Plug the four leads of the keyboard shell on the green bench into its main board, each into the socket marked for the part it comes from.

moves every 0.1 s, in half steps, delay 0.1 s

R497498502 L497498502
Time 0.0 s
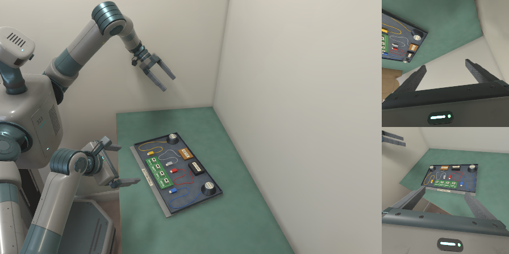C537 R457668413539565566559538428128e411676306 L484665560572566479528499596128e427572506

R498496501 L498496501
R498490501e501494502 L498490501e503494501
R498480501e503484501 L498480501e503484501
R497468504e501470502 L497468504e504472503
R497456504e501460502 L497458504e504460503
R497444502e504450503 L497446504e503450501
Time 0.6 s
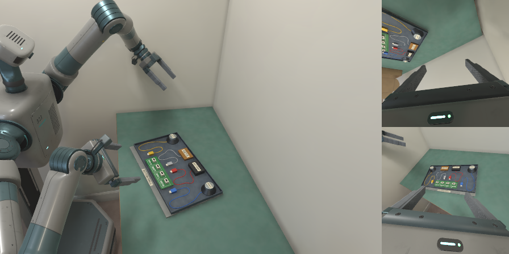C537 R457666413538565566559538428128e411674306 L484663560572566479529499596128e427570505

R497434502e506442503 L497436502e501444497
R498428501e509438504 L498428501e498440497
R498428501e509436504 L498428501e498440497
R499432503e506440503 L498434501e499442498
R497436504e504442503 L497438502e502444499
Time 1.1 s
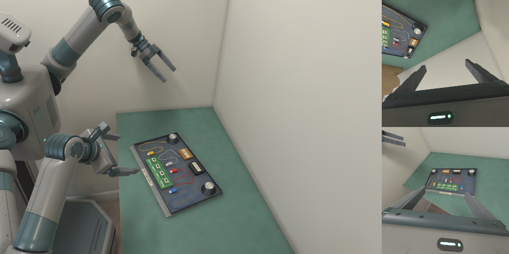C537 R457653413538565566559538428128e412661306 L484650560572566479529499596128e426556505

R497438504e504442503 L497440502e503444501
R497440502e501444502 L497442504e504444503
R497440502e501444502 L497440504e503444501
R497442502e501444502 L497442504e504446503
R497442502e501446502 L497442502e504446500
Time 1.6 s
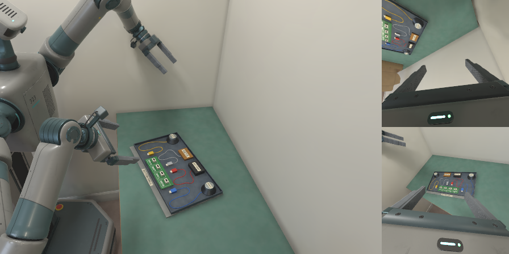C537 R457642413538565566559538428128e412650306 L484639560572566479529499596128e426545505

R497440502e501444502 L497440502e504444500
R498436501e501442502 L497438502e503442501
R499438503e501440502 L498438501e503442501
R499436503e503440501 L498438501e503442501
R497440504e501442502 L498440501e505444502
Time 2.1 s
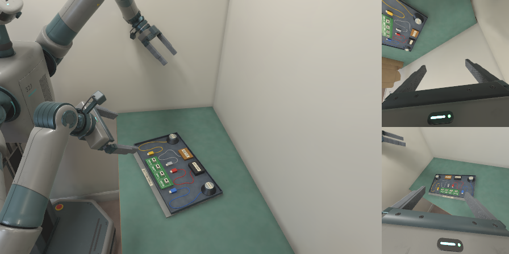C537 R457630413538565566559538428128e412638306 L484627560572566479529499596128e426534505

R497436502e504440503 L497436504e503442501
R497438502e501442502 L497440504e503444501
R497440502e501444502 L497442504e503446501
R497442502e501446502 L497444502e503446501
R497444502e501446502 L497444502e504446500
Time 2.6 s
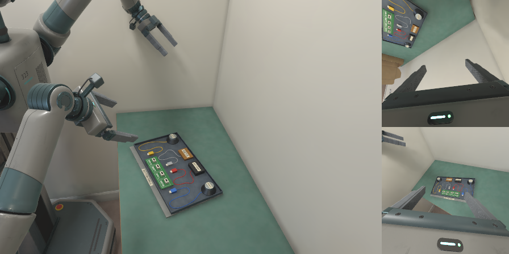C537 R457620413538565566559538428128e412629306 L484617560572566479529499596128e426525505

R497440502e502446503 L497442502e503444501
R497440502e502444503 L497440502e504444500
R497438504e504442503 L497440502e504444500
R497438504e504442503 L497438502e503444501
R497438504e504442503 L497440504e503444501
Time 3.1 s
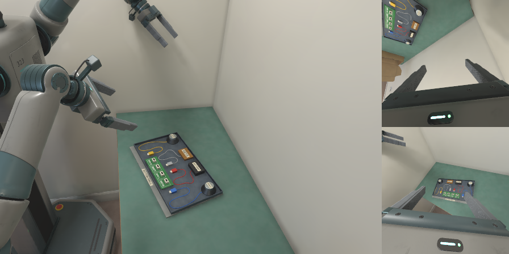C537 R457609413538565566559538428128e411618306 L484606560572566479529499596128e426514505

R498442501e501446502 L497444504e504446503
R497450502e496450500 L497452504e509450504
R497462502e493460499 L497462502e509458504
R497474502e496472500 L498474501e509472504
hold
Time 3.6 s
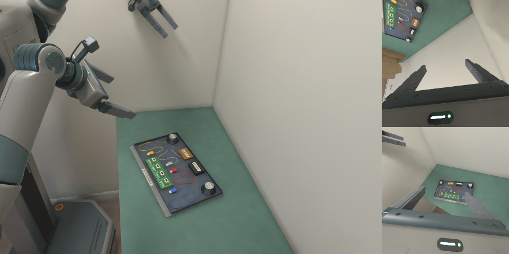C537 R457598413538565566559538428128e411606306 L484596560572566479529499596128e427502506

hold
hold
hold
B500498500
B502492500
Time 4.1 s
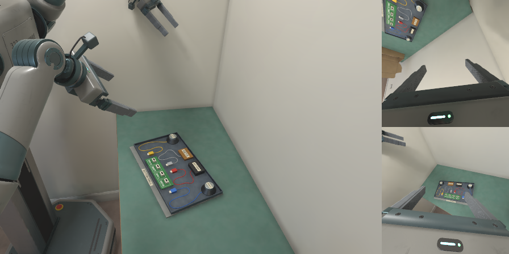C537 R457598413538565566559538428128e410606306 L484595560572566479529499596128e427501506

B505482500
L498496497 B507471500
B509460500
B512451500
B514443500
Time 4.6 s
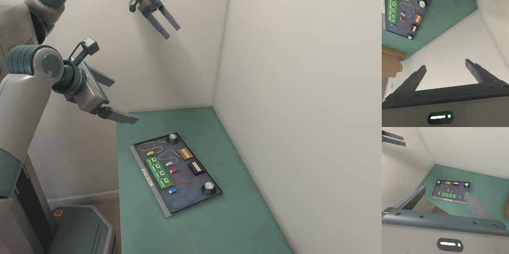C537 R462597398538565565559538428128e415606290 L489595545572566479529500596128e431501490

B515438500
B515435500
B516434500
B516435499
B515437499
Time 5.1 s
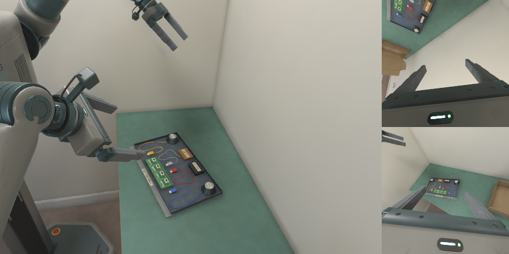C537 R471597365538565566559538428128e424606258 L498594512572566479529499596128e441501457

B514442500
B512448500
B510457500
B508466500
B506477500
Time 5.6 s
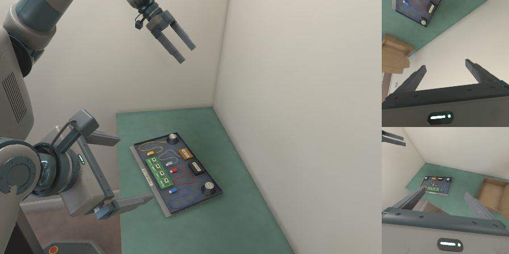C537 R478598341538565566559538428128e431606236 L505594488572566479529499596128e447501436

B503488500
hold
hold
hold
hold
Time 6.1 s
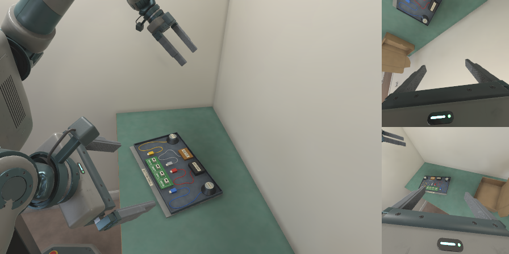C537 R479597338538565566559538428128e433606230 L506595485572566479529499596128e449501431

hold
hold
hold
hold
R497496506
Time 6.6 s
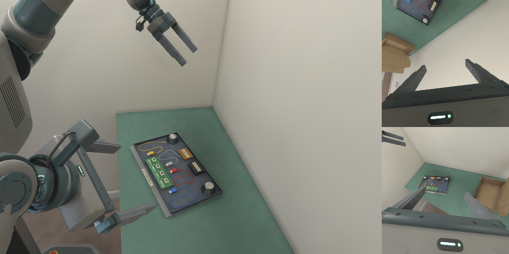C537 R479598337538565566558538428128e432606230 L506594484572566479529499596128e449501430

hold
hold
hold
hold
hold
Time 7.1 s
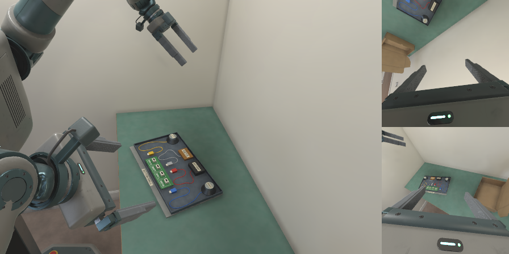C537 R479597337538565566559538428128e432606230 L506594484572566479529499596128e449501430

L497500506
L494500510498498501500
L493500516498496501500e513512502
L491502521497494502500e517516502
L490502526497492502500e523522503
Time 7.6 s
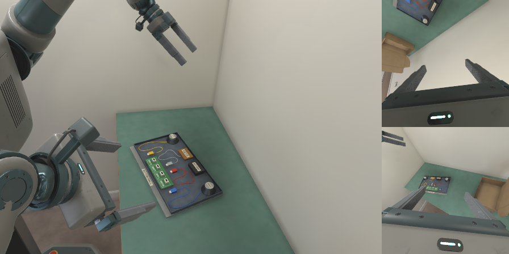C537 R479597337539565566559538428128e432606230 L505595486572567480527500596128e450502430

L489504534495490503500e524524507
L487502539495490503500e527526508
L485502543495488503500e530530508
L481504547494486506500e534536508
L478502551494484506500e537540509
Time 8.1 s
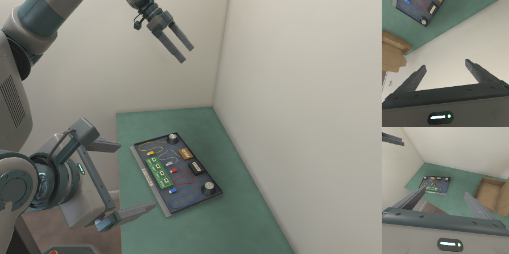C537 R479597337539565566559538428128e432606230 L504595492572568482520504598128e454506432

L476502555494484506500e541546512
L475500558494482506500e542550513
L474498560492482507500e545554514
L472498561493480508500e545560516
L468496561493480508500e547564515
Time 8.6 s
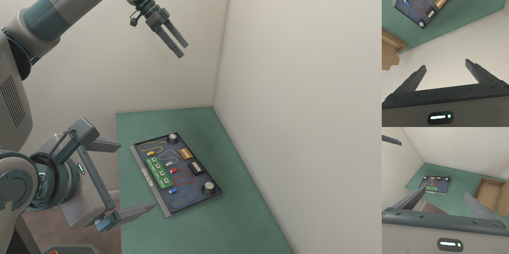C537 R479597337539565566559538428128e432606230 L499595503570570487509509599128e462515434

L467494560494478510500e547570515
L466490558494478510500e548576517
L467486555495478512500e547580515
L465484552495478512500e548586517
L466482546496480514500e546592518
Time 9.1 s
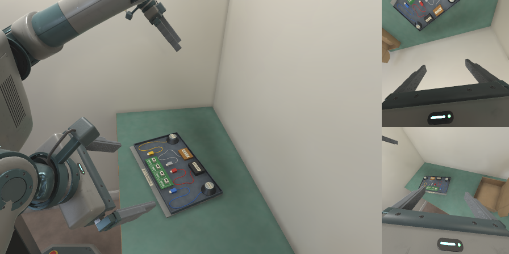C537 R479597337539565566559538428128e432606230 L493594514566575494494513599128e470528437

L467480539496480514500e545598519
L470480533498480517500e541602516
L470478528499480519500e539606517
L472480527507482521500e536610514
L467482532516486525500e532614516
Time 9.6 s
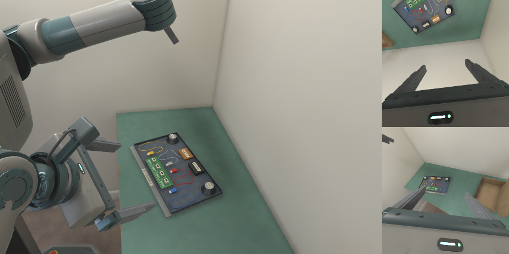C537 R479597337539565566559538428128e432606230 L488590520558581501480513597128e477543440

L464482538530490529500e527616515
L460480543540496535500e523620512
L461476545548500537500e518626513
L467472539552504540500e513626511
L476466532554506543500e507632512
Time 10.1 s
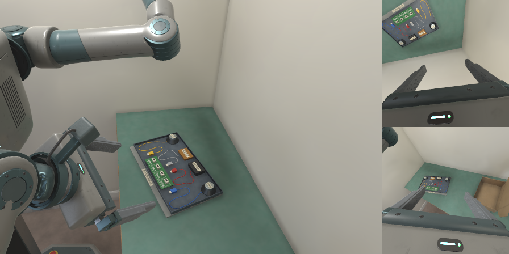C537 R479597337539565566559538428128e432606230 L481586528537589526476483595128e483569444

L487464521555508545500e502634508
L498462508556510547500e496634505
L513462495559514547500e489634501
L527460483559516547500e484632500
L541464468560520549500e478632494
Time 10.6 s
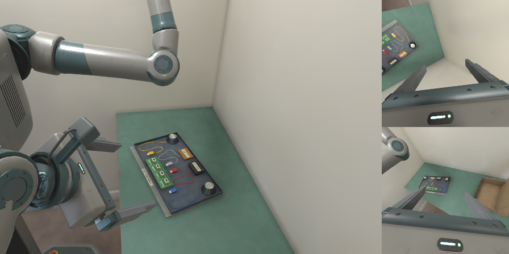C537 R479597337539565566559538428128e432606230 L482579529514581557494443582128e482594445

L553470455560522549500e472628495
L564478439560524549500e466630492
L573490425560526549500e458630491
L578504413558528550500e451630491
L575520412558532550500e442632503
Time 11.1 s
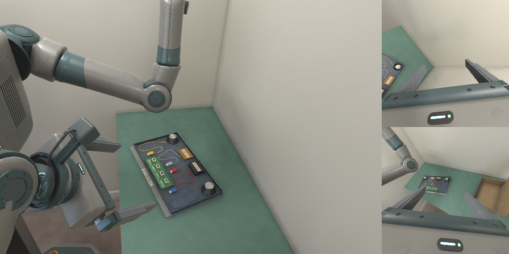C537 R479597337538565566559538428128e432606230 L494575517501555584527419552128e476619444

L558534431557534548500e430634530
L531542469554538548500e417634569
L501540506550538545500e407624605
L483534530548538544500e399608627
L472526536546538545500e395590636
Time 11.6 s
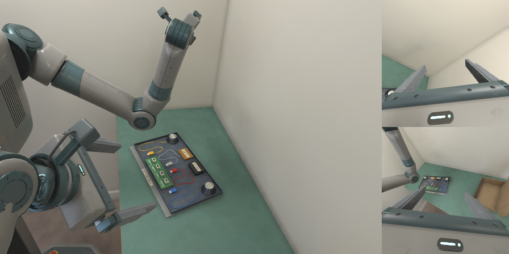C537 R479597337538565566559538428128e432606230 L501581509509526596558420516128e464639451

L471522526546540545500e389576638
L472520511545540548500e385562635
L475522496546542550500e381550631
L477526483547542552500e378536626
L482534471546544554500e377524619
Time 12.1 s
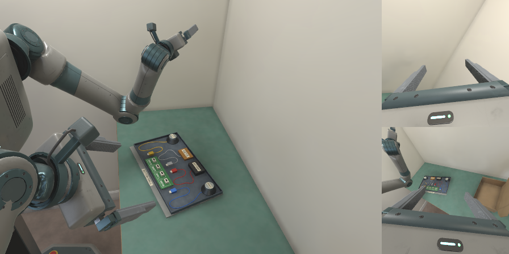C537 R479597337538565566559538428128e432606230 L496586512534500594580447471128e438656482

L492544457546546557500e381512615
L512566439539552558500e388498606
L538598419529558557500e404488595
L561628404514560554500e426482576
L572652400499558551500e450480558
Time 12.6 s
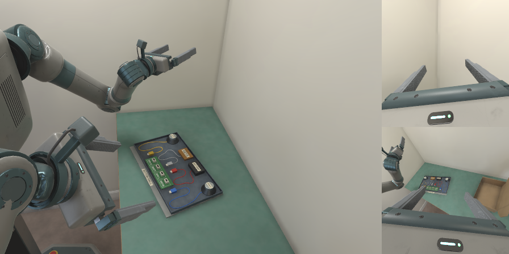C537 R479597338539565566559538428128e432606230 L499600501565496576575488435128e418656502

L571668401486550549500e469480543
L558676408478544547500e480480534
L542680415474536544500e486480528
L523678423472530543500e490482526
L507674430470524544500e493482524
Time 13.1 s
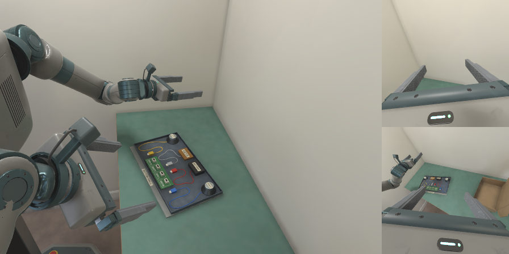C537 R479597338538565566559538428128e432606230 L510629484580522556557500418128e413653508

L493668438472520543500e494482522
L479660445472516543500e494482522
L467652454475512541500e491482521
L458642462477508540500e492484518
L452630467478504538500e494484517
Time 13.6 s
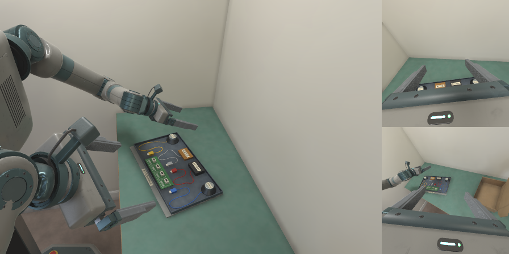C537 R479597338539565566559538428128e432606230 L508660473576552540547499412128e411650513

L449618474481502536500e494486515
L446604477482500533500e496488514
L447592484484500529500e495488512
L449582487486498528500e495490512
L453570490489498525500e497490511
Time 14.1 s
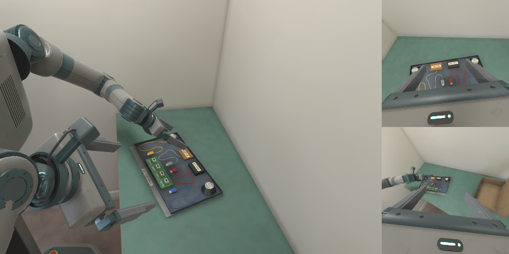C537 R479597338539565566559538428128e432606230 L498683468561573532547499412128e409648516

L456560490489498522500e499492507
L462548494492498518500e499494507
L468538495493498513500e498496505
L476526498494498510500e499496503
L483516498497498506500e501498502
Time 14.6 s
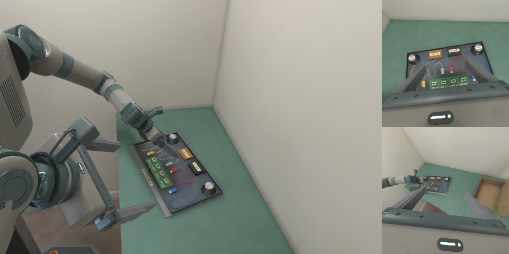C537 R479597338539565566559538428128e432606230 L491692467552580529548500412128e408647517

hold
hold
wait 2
L498500501
L498500501499500503460
L504508500493500513460
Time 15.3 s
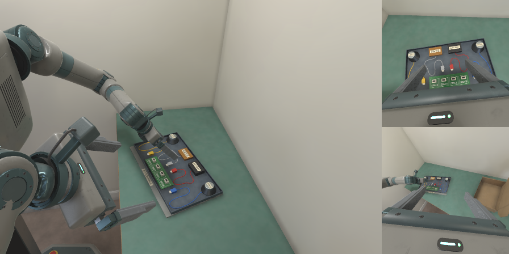C537 R479597338538565566559538428128e432606230 L490694467550582528549500413128e408646518

L513514499487500526460
L521522500479500537460
L522524499475500541460
L522526499474500544478
L520526498474500544500
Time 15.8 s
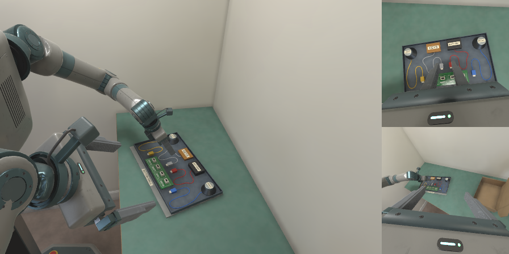C537 R479597338539565566559538428128e432606230 L493698467534592520549501413029e415644517

L519528496474500544500
L517528497474500544500
L514530497474500544500
L514530497474500544500
L512532498474500544500
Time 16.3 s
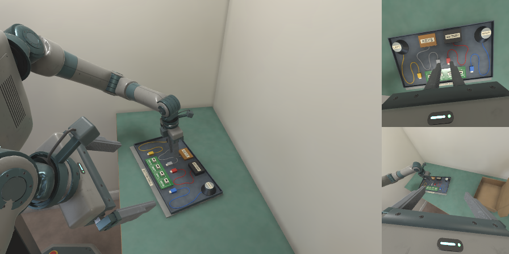C537 R479597338539565566559538428128e432606230 L497704466505600504549501413028e424643511

L511534496474500544500
L510534497474500544500
L507536496474500544500
L504538495476500543500
L503540496475500541500
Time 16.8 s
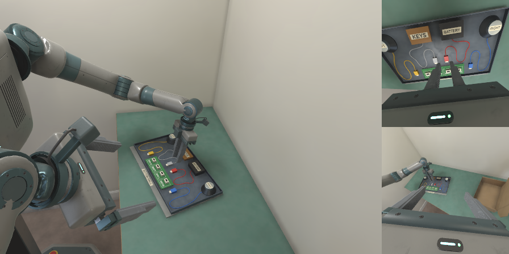C537 R479597338539565566559538428128e432606230 L499711466475596486548500412028e437643502

L498540497477500540500
L496540497477500540500
L494530497483500530500
L494518497490500519500
hold
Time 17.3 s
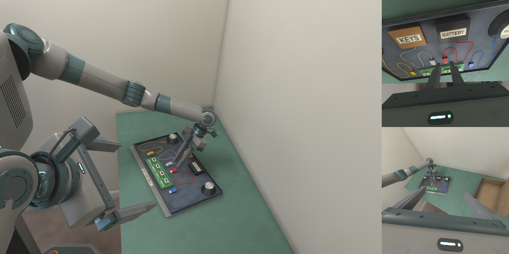C537 R479597338539565565558538428128e432606230 L499718465452584473548500412028e448642489

hold
L497498502
hold
hold
hold
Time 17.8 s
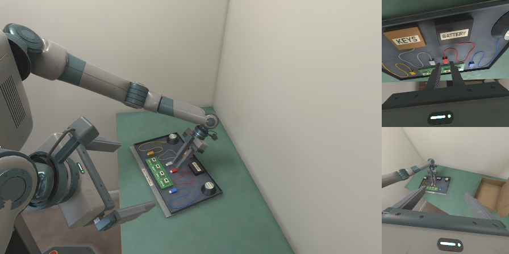C537 R479597338539565566559538428128e432606230 L499719465449582472548500412028e451641487

hold
hold
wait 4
L496496500
hold
hold
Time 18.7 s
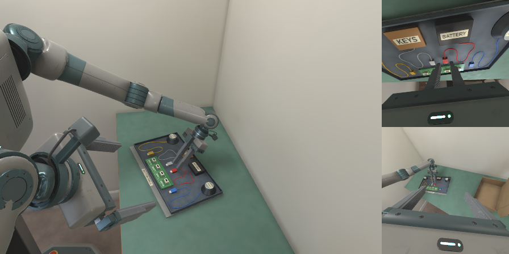C537 R479597338538565566559538428128e432606230 L499719465449582472548500412028e451641487

hold
L489516497
L484532493
L482540492
L484536493
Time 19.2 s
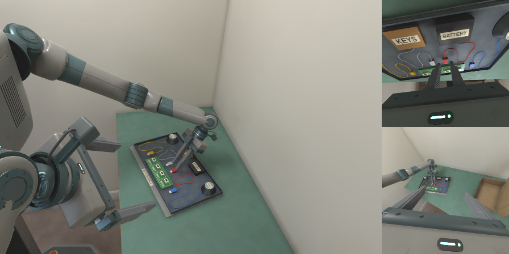C537 R479597338539565566559538428128e432606230 L498722464449582472548500412028e450643486

L489522497
hold
hold
hold
hold
